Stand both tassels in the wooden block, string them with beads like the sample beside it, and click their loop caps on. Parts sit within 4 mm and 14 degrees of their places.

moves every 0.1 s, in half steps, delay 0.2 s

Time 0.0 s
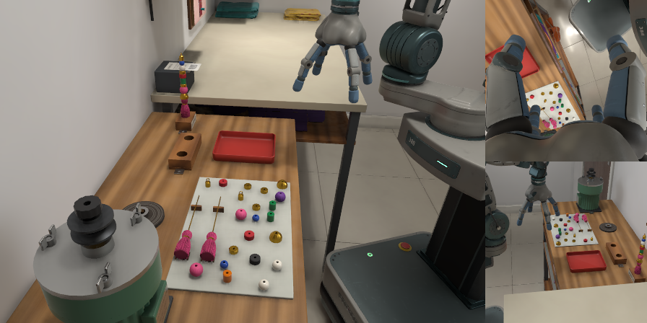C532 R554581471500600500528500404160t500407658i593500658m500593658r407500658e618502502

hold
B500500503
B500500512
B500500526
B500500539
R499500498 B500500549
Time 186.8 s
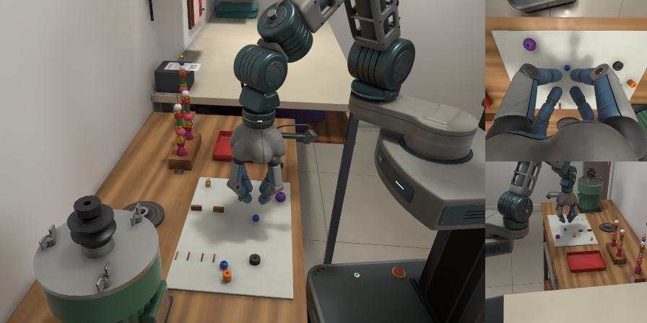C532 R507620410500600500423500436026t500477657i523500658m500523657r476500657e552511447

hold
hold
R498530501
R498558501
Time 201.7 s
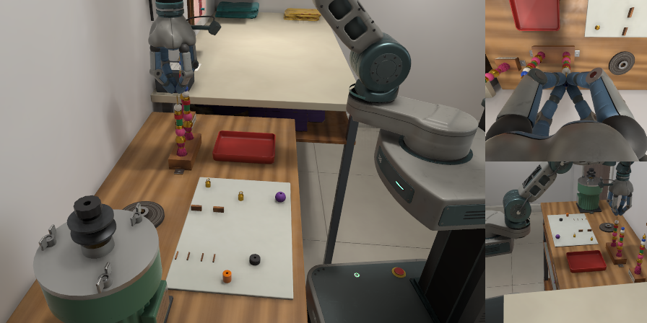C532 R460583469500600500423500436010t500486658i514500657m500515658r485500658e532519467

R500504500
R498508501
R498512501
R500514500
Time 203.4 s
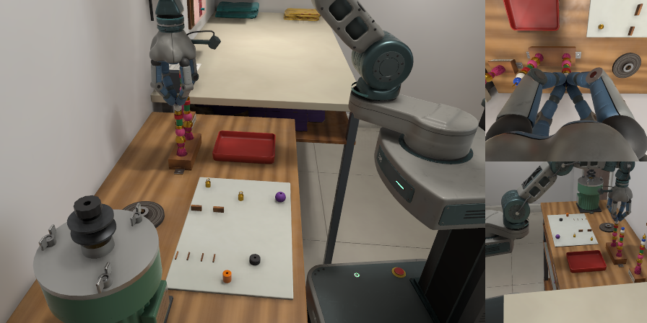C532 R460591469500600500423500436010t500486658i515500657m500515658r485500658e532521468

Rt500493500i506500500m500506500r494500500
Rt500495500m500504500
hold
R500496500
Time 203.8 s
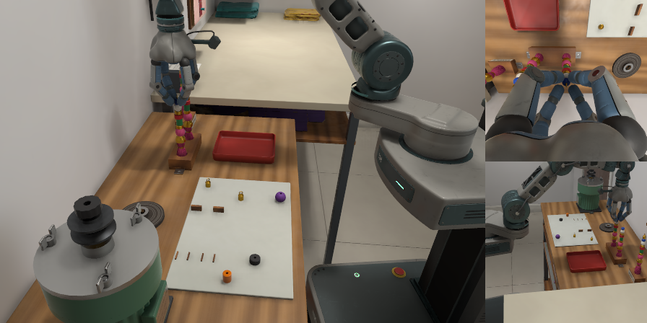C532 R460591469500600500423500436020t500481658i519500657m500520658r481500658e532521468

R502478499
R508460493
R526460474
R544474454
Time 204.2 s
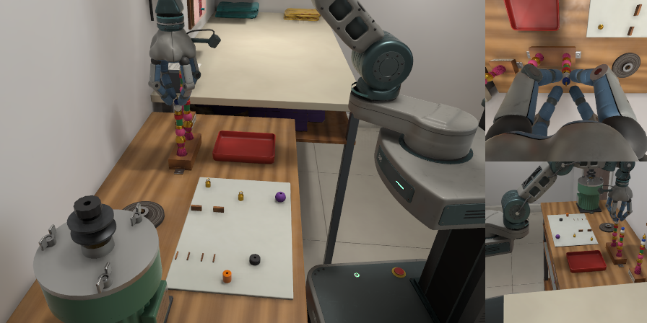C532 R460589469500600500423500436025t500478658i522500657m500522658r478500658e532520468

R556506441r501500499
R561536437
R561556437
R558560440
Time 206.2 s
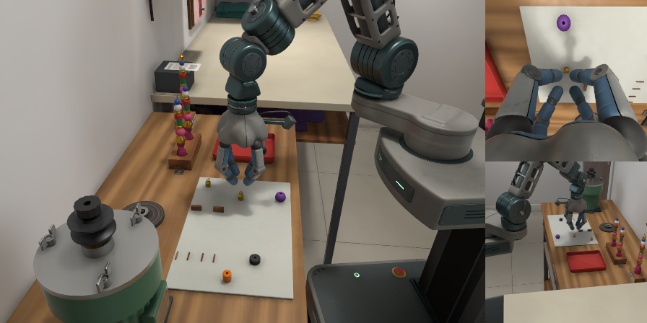C532 R499620428500600500423500436025t500478658i522500657m500522658r479500657e550511454

R500544500
R500530500
R500520500
R500510500
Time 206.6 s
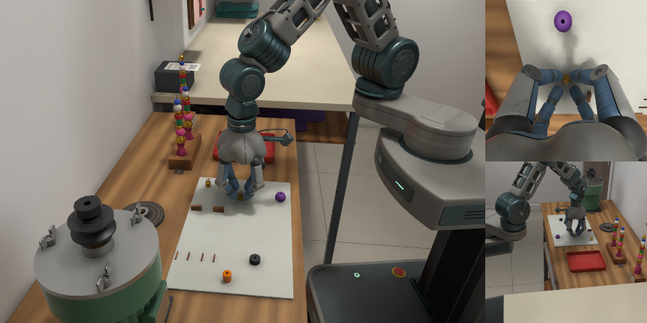C532 R499631428500600500423500436025t500478658i522500657m500522658r479500657e545516452

hold
hold
Rt500506500i495500500m500494500r504500500
hold
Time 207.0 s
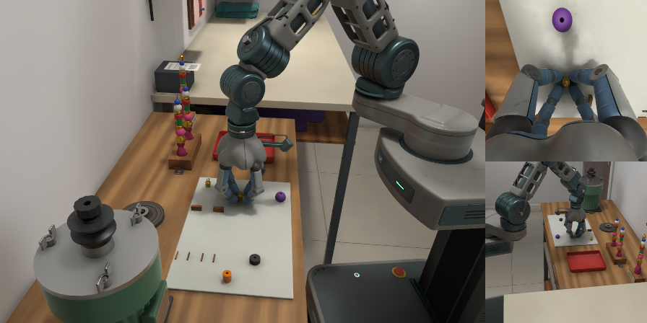C532 R499634428500600500423500436024t500478658i522500657m500522658r479500657e544517452

Rt500506499i495500500r504500500
Rt500506499i495500500m500493499r504500500
Rt500505500i495500500m500492499r504500500
Rt500504500i495500500m500492499r504500500
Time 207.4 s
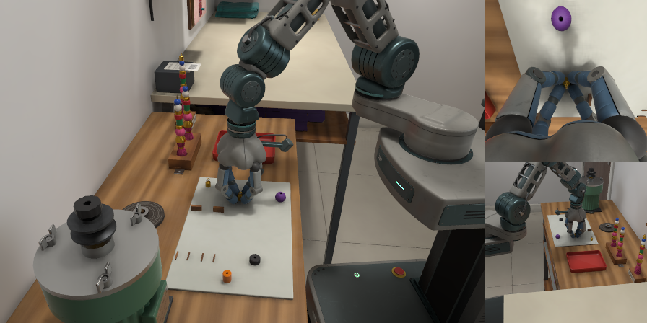C532 R499633428499600500423499436016t500484657i517500658m500519659r483500657e544517452

Rt500499500i497500500m500497499r505500500
Rt500503498i495500497m500492496r504500498
Rt500504498i494500496m500491495r505500497
hold
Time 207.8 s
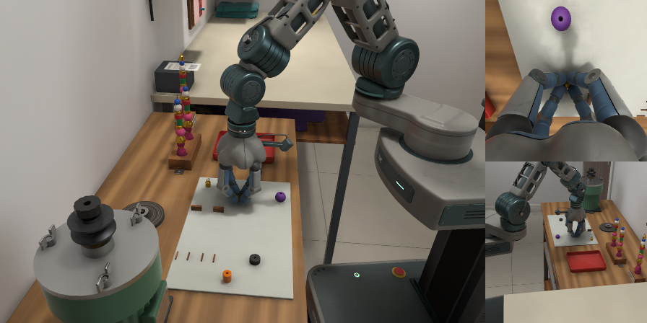C532 R499633428499600500423499436011t500487658i514500659m500517659r486500658e544517452

hold
hold
R503496501
R501484504
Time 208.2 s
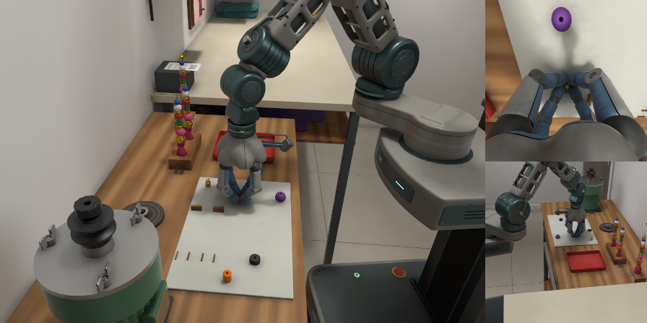C532 R499634428499600500423499436009t500488657i514500657m500516658r486500657e544517452

R495466509
R488450520
R478438537
R468434554
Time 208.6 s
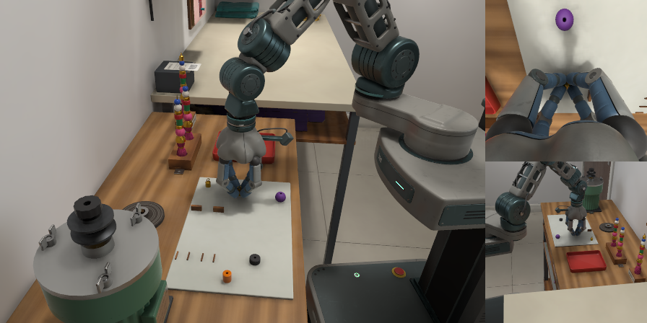C532 R498629429500600500423500436009t500488657i514500657m500516658r486500657e545515453

R460434567
R458436573
R458438573
R456442573500500500500
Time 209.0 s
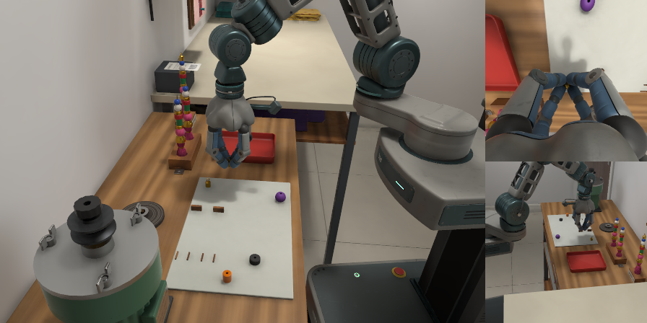C532 R492615441500600500423500436009t500488657i514500657m500516658r486500657e549511460

R455444576
R453446577
R455446576m500493497
R455446576
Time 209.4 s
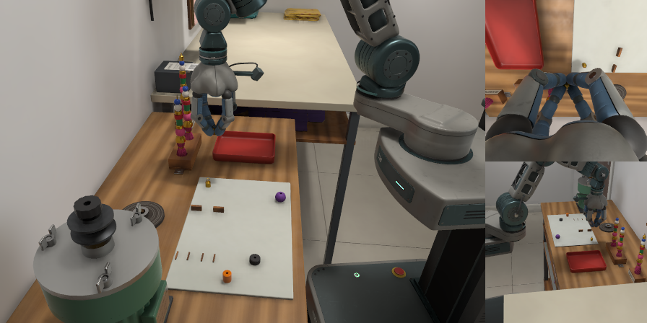C532 R482603457500600500423500436009t500488657i514500657m500516658r486500657e549511467

R454448579
R452450579e467524526
R453454577e463528526
R457458575e458530523
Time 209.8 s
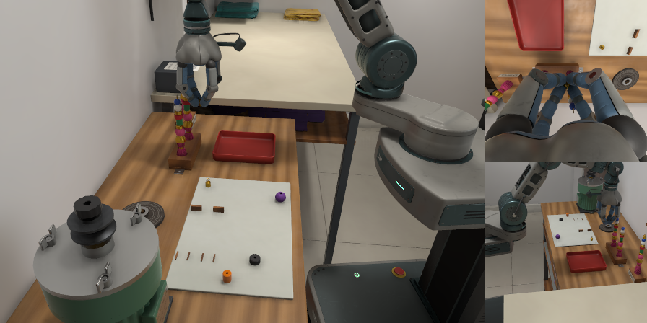C532 R473591473500600500423500436009t500488657i514500657m500516658r486500657e544513472

R461468565
R467480552
R478490532
R491498514
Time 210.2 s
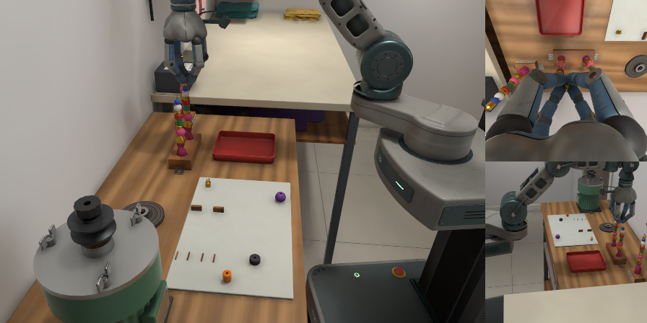C532 R464583488500600500423500436009t500488657i514500657m500516658r486500657e536519477

hold
hold
hold
R500506500t500506497i491499496m500489495r509499495
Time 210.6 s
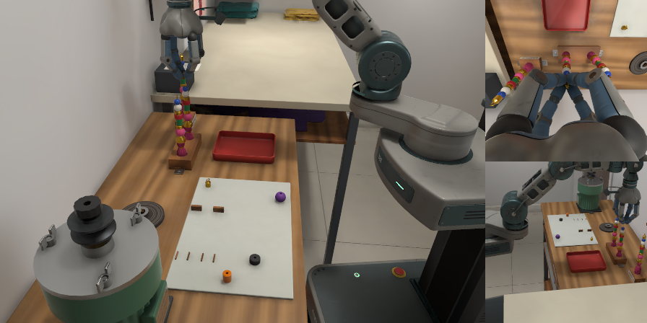C532 R462583491500600500423500436009t500488657i514500657m500516658r486500657e533521478

R501512502t500509495i486499493m500484492r514499492
R501514502t500510495i485499492r515499492
R500512500t500509495i486499492m500484492r514499492
R499510498i486499492r514499492
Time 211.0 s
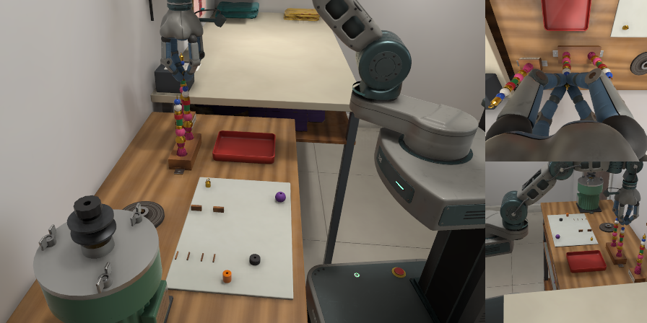C532 R462584491500600500423500436008t500489657i513500657m500516658r487500657e533521478

R499512498i486499492r514499492
R500512500
R500510500
R500510500
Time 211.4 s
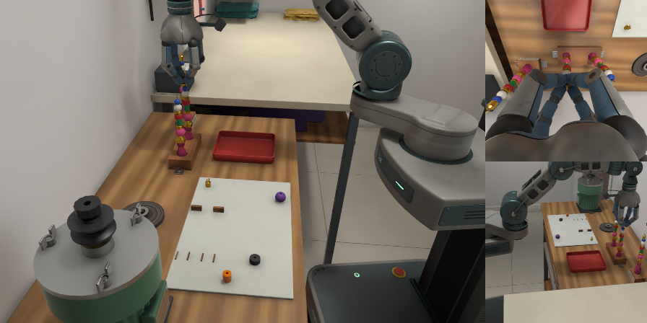C532 R462587491500600500423500436008t500489657i513500657m500516658r487500657e533522478

R500512500
R500512500
hold
hold
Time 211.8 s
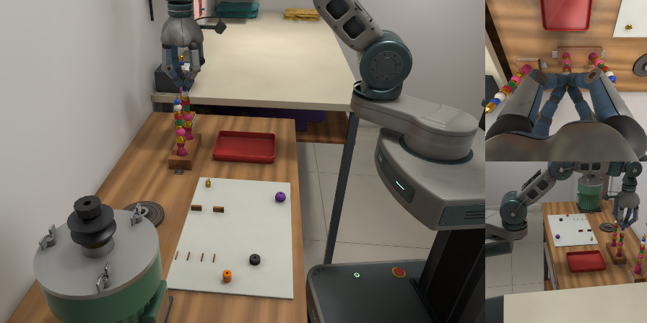C532 R462588491500600500423500436007t500489656i513500657m500516658r487500656e533522478

R501504502
R501498502
R498492501
R500486500
hold
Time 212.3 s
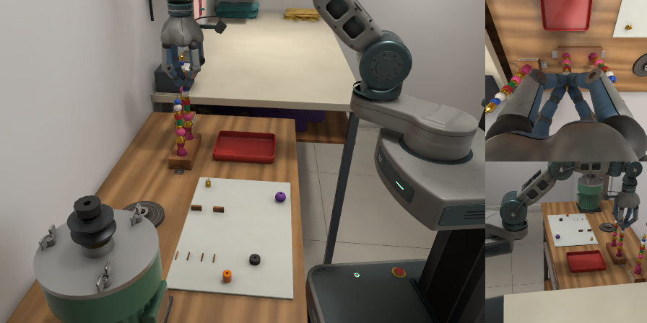C532 R462588491500600500423500436008t500489656i513500657m500516658r487500656e533522478

R500494500
hold
hold
hold
